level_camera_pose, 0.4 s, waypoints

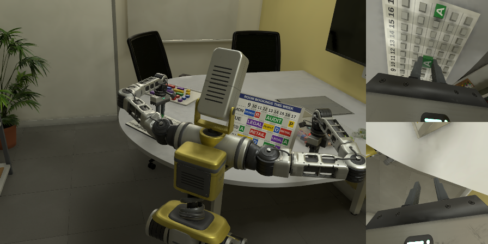R 604 783 1283, 0 100 0, 67 0 74, 35. L -98 808 1743, 1 100 -1, -67 0 -74, 23. Base. Camera 896, 2 44 90, 100 -4 0
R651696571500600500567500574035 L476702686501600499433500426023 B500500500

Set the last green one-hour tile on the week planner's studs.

L457705701500600500433500426000
